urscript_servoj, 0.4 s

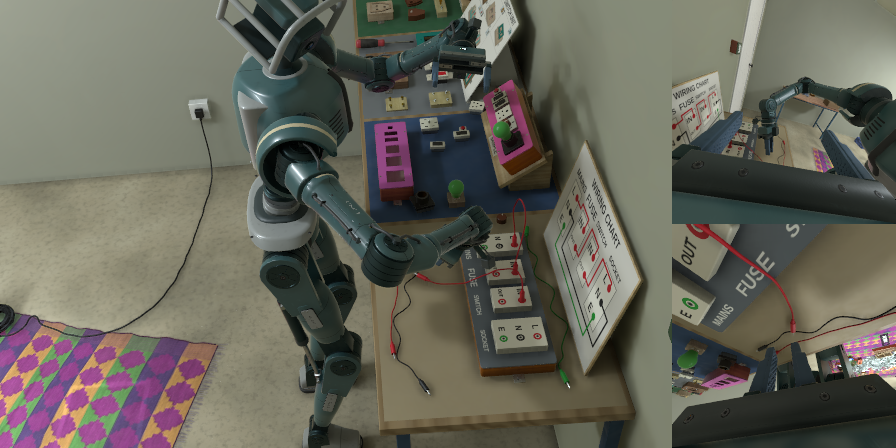R joints 75 59 -101 105 109 -67 67, 351 -204 923, -31 40 -86, -54 -82 -19, 21. L joints 42 30 -21 102 -59 75 -41, 431 59 1230, -15 -99 -7, -98 14 14, 110. Torso joints 486. Base. Camera 200 -1568 2320, -5 73 -68, 100 -2 -9
servoj([1.3120, 1.0350, -1.7620, 1.8308, 1.8983, -1.1653, 1.1632]) # right
rq_move(207) # right
servoj([0.7330, 0.5295, -0.3709, 1.7824, -1.0296, 1.3075, -0.7205]) # left
rq_move(0) # left
set_torso([0.486])
set_base([0.000, 0.000, 0.0000])

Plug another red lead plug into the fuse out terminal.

servoj([1.1927, 0.8754, -1.7878, 1.5845, 2.1021, -1.2755, 1.1656]) # right
servoj([0.7320, 0.5296, -0.3706, 1.7825, -1.0292, 1.3076, -0.7219]) # left
